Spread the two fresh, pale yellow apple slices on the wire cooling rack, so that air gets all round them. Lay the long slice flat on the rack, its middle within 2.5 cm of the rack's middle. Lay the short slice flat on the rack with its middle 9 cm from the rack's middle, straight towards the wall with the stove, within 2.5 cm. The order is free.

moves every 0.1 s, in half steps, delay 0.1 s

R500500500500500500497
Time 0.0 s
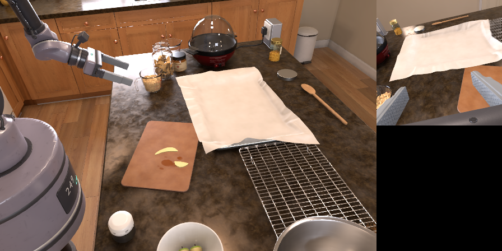C539 R444616472582553523526502403110e384507425

R504504494
R511512485499502503489
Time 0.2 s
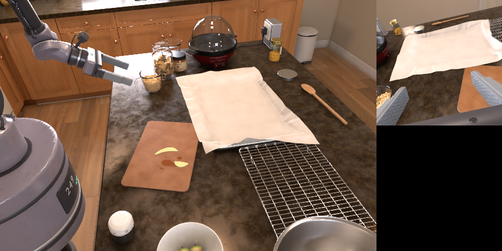C539 R444616472582553523526502403110e384507425

R522528468499506509500
R534542450498508512490
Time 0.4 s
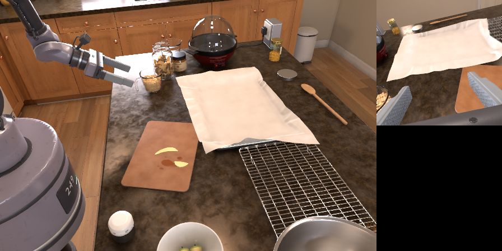C539 R445618470581554522525502403099e385507425

R543552436497510514500
R549560427496512517490
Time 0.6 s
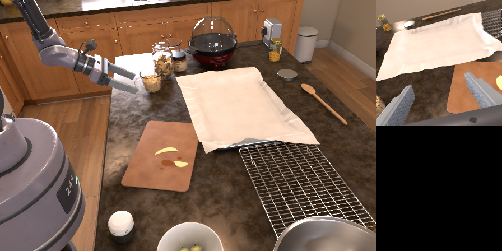C539 R450624463579558519521502402089e389508425

R550564424497512519500
R550562424497512519490
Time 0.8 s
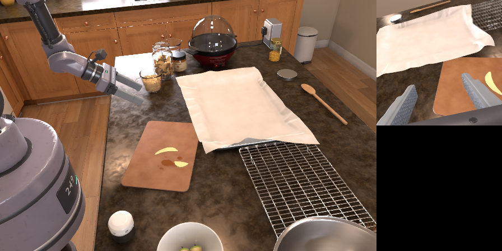C539 R456631455576564514517502401079e395510426

R550562424496512517500
R549562423496512517492
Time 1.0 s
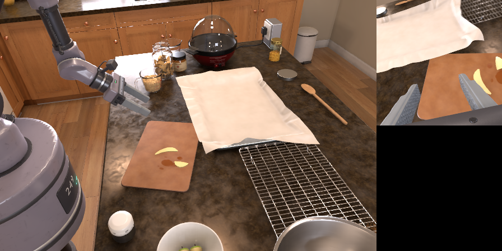C539 R461638447572569510512502401069e403512426

R547560428497512519500
R543554434496512517497
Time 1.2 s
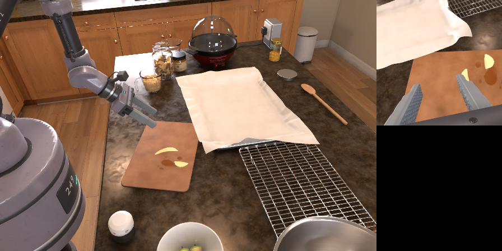C539 R467645438567574506507501400061e412515424

R533542446496510512500
R521526466498506507500
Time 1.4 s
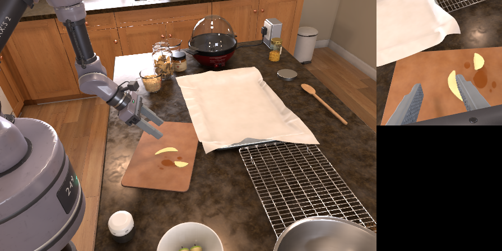C539 R471651431563578502503500400058e419518422

R510512483
R504504494
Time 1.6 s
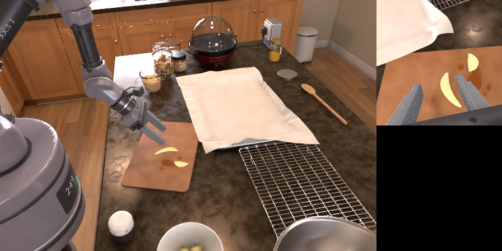C539 R473653428561579501501500400058e424520420

hold
hold
R506508500501502502492
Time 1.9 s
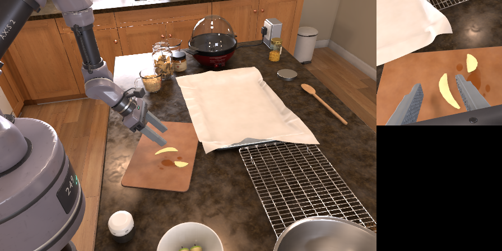C539 R474653428561579501501500400058e425520420

R513518499499502503475
R523528498
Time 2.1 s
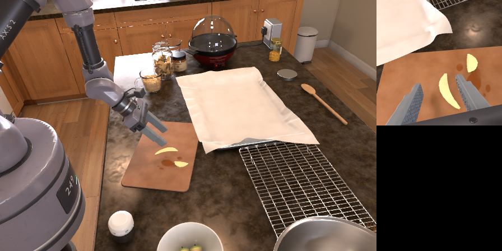C539 R474654428561579501501500400058e425521420

R527536498500500500471
R522530500
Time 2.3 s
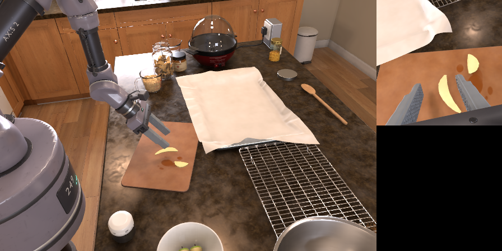C539 R476657428560580500500499400058e428524421

R513520499
R504510500
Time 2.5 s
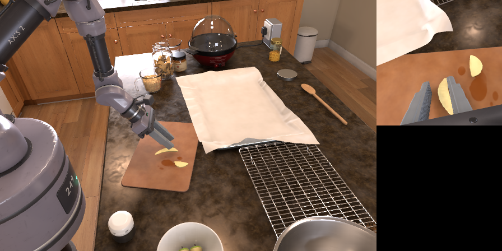C539 R479661428560580500500500400029e431527421

hold
R500500500
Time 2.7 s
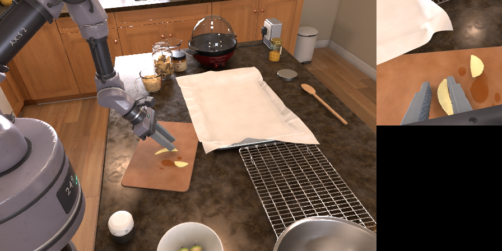C539 R480662427561580500500500400029e432529421

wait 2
R500504500
R500508500
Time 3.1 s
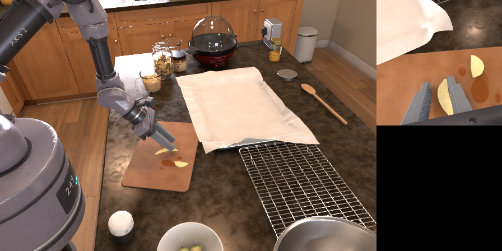C539 R480662427561580500500500400029e432529421

R500508500
R500506500
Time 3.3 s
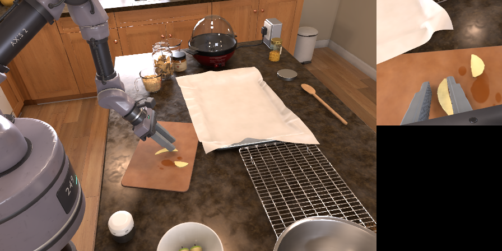C539 R480663427561580500500500400029e432530422

R500508500
R500508500
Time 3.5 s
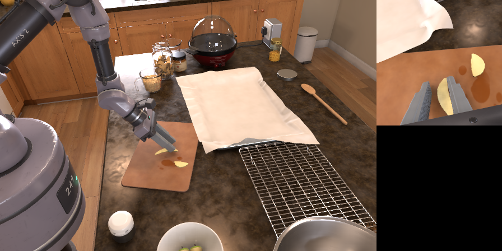C539 R480664427561580500500500400029e432530422

R500508500
R500508500
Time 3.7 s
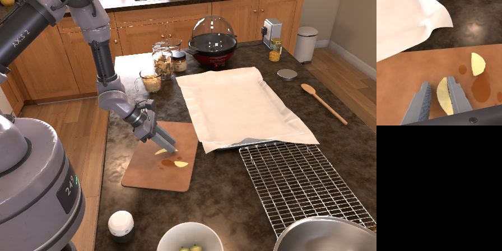C539 R480665427561580500500500400029e433531422

R500508500
R500500500
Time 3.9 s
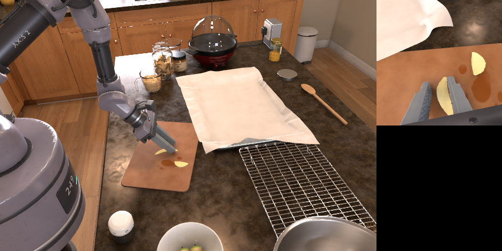C539 R480665427561579500500500400029e433532423

hold
hold
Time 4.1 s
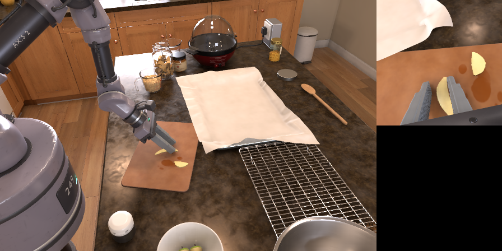C539 R480665427561579500501500400029e433532423

hold
hold
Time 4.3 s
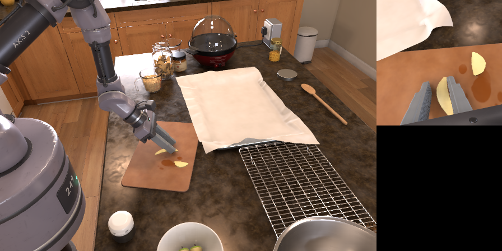C539 R480665427561579500500500400029e433532422

hold
R500500500500500500497
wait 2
